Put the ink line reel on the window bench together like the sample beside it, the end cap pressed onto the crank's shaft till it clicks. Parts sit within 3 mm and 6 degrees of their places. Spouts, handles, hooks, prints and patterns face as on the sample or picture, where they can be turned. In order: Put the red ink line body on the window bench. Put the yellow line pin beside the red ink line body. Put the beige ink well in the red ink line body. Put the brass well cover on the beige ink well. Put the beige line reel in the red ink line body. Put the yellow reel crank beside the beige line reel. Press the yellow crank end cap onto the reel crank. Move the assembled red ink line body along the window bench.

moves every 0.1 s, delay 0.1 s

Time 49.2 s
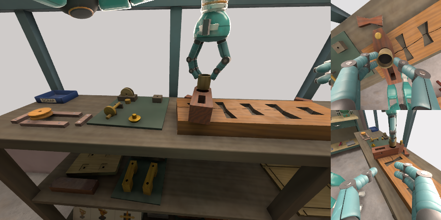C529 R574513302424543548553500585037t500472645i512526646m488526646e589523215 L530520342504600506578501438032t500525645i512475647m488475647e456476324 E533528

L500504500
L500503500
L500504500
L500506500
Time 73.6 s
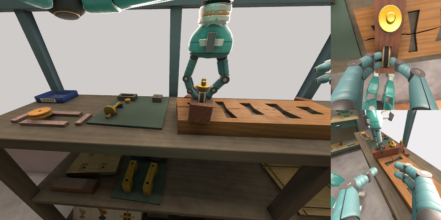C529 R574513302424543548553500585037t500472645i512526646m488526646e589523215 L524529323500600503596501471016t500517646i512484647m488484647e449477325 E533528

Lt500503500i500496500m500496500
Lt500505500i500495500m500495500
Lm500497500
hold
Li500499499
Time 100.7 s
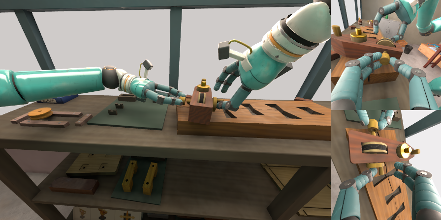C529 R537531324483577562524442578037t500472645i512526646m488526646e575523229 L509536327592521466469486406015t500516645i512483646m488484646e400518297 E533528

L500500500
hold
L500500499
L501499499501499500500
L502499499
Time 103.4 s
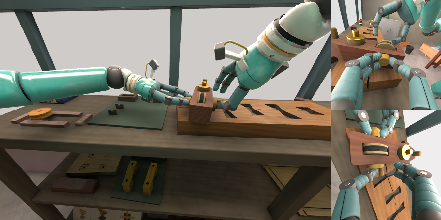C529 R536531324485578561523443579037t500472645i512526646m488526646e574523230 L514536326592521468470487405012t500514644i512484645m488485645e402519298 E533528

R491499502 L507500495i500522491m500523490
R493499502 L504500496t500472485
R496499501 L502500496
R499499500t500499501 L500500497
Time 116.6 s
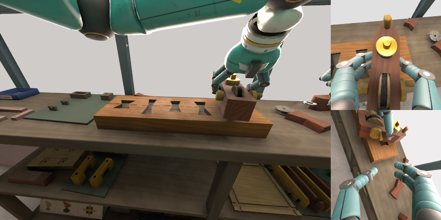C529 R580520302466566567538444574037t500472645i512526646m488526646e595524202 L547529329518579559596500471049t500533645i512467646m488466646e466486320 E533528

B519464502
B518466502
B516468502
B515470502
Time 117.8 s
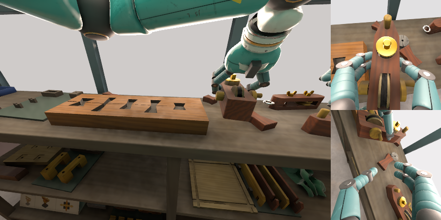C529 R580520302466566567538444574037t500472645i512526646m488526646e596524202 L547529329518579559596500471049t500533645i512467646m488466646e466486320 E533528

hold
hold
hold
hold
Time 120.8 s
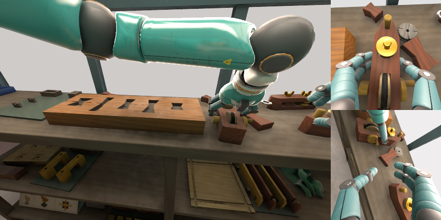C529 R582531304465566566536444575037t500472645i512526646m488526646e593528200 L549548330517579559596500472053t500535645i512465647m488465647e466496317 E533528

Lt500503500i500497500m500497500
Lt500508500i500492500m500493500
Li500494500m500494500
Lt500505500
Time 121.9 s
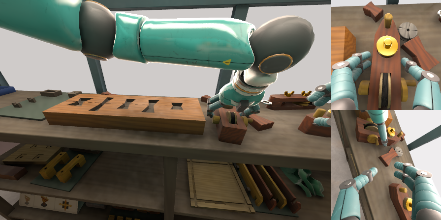C529 R582531304465566566536444575037t500472645i512526646m488526646e593528200 L548546329517579559596500472068t500543645i512458647m488458647e466495317 E533528

R499500500500500499500 L496473487e502483505
R495500503501500497500 L494470487500501500500e501475507
R489499507503500495500 L490471488500502500500e495477508
R480499513505501492500 L481474494500506500500e481483510
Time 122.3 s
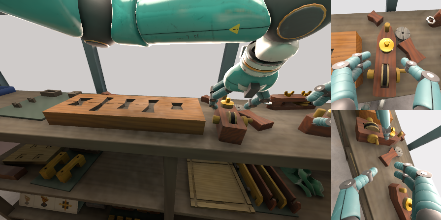C529 R581531305467566567534442574037t500472645i512526646m488526646e592528201 L546534324518579559596499471068t500543645i512458647m488458647e465486320 E533528

R472500518507501488500 L472478501500510500500
R469499521509501486500 L465480507500514500500
R468499520509501486500 L460483510500516500500
R471502517507501489500 L458484511500517500500
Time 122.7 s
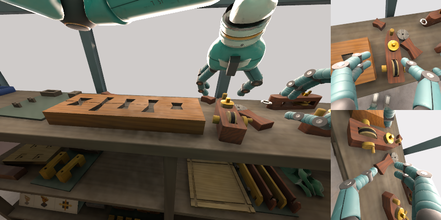C529 R570531313480563575524429567037t500472645i512526646m488526646e586531205 L533525325528579555590499455068t500543645i512458647m488458647e445479325 E533528

R476506513505501492500 L459483511500517500500e432483498
R483509508 L461484511500516501500e436483492
R489509503 L465486510500515501500
R495506501 L474490507500511500500
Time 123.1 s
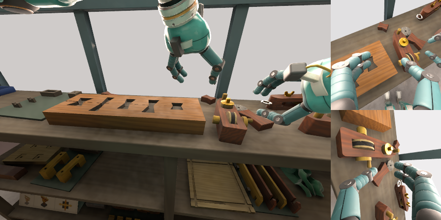C529 R560534318487561578517423562037t500472645i512526646m488526646e581534207 L516518329540579546576500435068t500543645i512458647m488458647e417471322 E533528

L484493504500506500500
L492497502500503500500
hold
R500500500 L500500501
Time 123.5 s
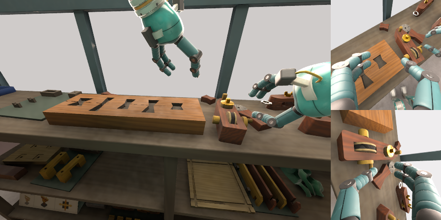C529 R559535318487561578517424562037t500472645i512526646m488526646e581534208 L509516331544579542570500428068t500543645i512458647m488458647e409468320 E533528

R500500500
hold
R500504502
R500507503
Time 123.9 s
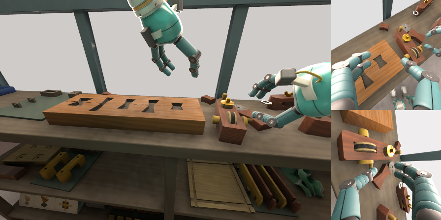C529 R559535318487561578517424562037t500472645i512526646m488526646e581534208 L510516331544579542570499428068t500543645i512458647m488458647e410468320 E533528

R500507503
R501504503
R501503502
hold
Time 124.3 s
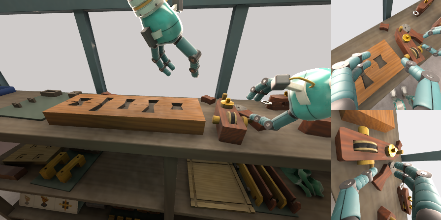C529 R560537319487561578517424562037t500472645i512526646m488526646e580535208 L510516331544579542570499428068t500543645i512458647m488458647e410468320 E533528

R500501501
hold
R500500500
hold
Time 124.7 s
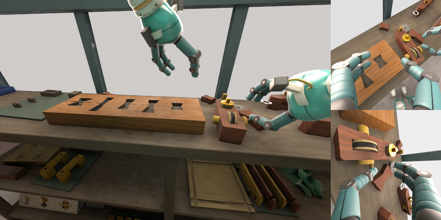C529 R560538320487561578517424562037t500472645i512526646m488526646e580535208 L510516331544579542570499428068t500543645i512458647m488458647e410468320 E533528

hold
hold
R500501501
hold
R500501501
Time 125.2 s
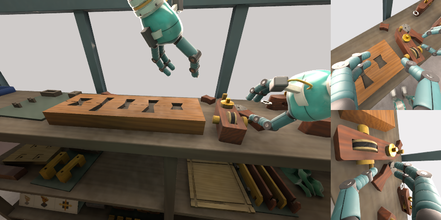C529 R560538320487561578517424562037t500472645i512526646m488526646e580535208 L510516331544579542570499428068t500543645i512458647m488458647e410468320 E533528

hold
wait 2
R500501500
hold
R500501501
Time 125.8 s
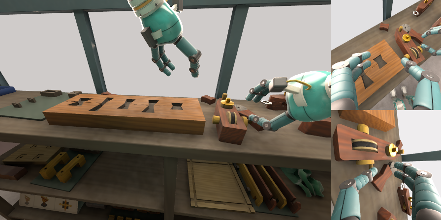C529 R560539320487561578517424562037t500472645i512526646m488526646e580535208 L510516331544579542570499428068t500543645i512458647m488458647e410468320 E533528

hold
R500500500
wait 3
R500501500
hold
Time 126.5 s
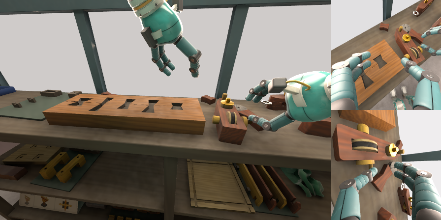C529 R560539320487561578517424562037t500472645i512526646m488526646e580535208 L510516331544579542570499428068t500543645i512458647m488458647e410468320 E533528

R500501501
hold
R500500500
hold
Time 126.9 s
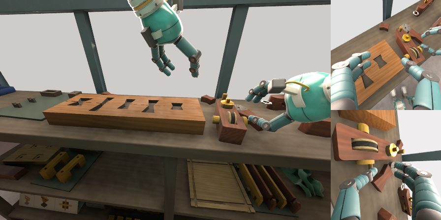C529 R560539320487561578517424562037t500472645i512526646m488526646e580535208 L510516331544579542570499428068t500543645i512458647m488458647e410468320 E533528

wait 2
R503494498t500494500i500507500m500507500
R506489495499499502500
R512489490497496505500
R518492485496493509500i500502500
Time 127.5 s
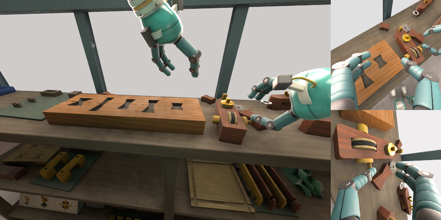C529 R562536319484561577518425563047t500467645i512532646m488532646e583533207 L510516331544579542570499428068t500543645i512458647m488458647e410468320 E533528

R523492482495491511500
R525492480494490512500
R524492481494490512500
R522493483494491511500
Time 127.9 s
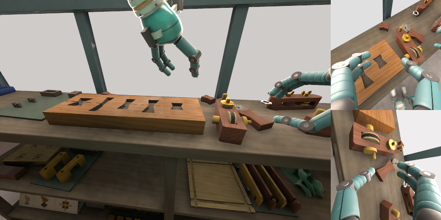C529 R571533310464563569521433571049t500466645i512533646m488533646e592528202 L510516331544579542570499428068t500543645i512458647m488458647e410468320 E533528

R516495487496494509500
R510497492497496506500
R505499496
R501499499
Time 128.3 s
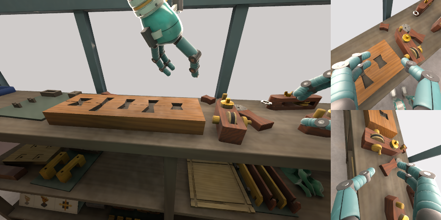C529 R577531305452561562522439576049t500466645i512533646m488533646e595525202 L510516331544579542570499428068t500543645i512458647m488458647e410468320 E533528

hold
hold
hold
hold
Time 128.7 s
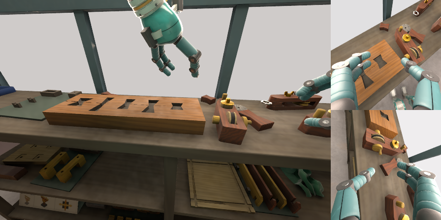C529 R577530305451561562522440577049t500466645i512533646m488533646e595525202 L510516331544579542570499428068t500543645i512458647m488458647e410468320 E533528

hold
hold
hold
hold
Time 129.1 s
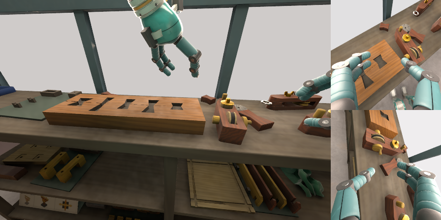C529 R577531305451561562522440577049t500466645i512533646m488533646e595525202 L510516331544579542570499428068t500543645i512458647m488458647e410468320 E533528

done
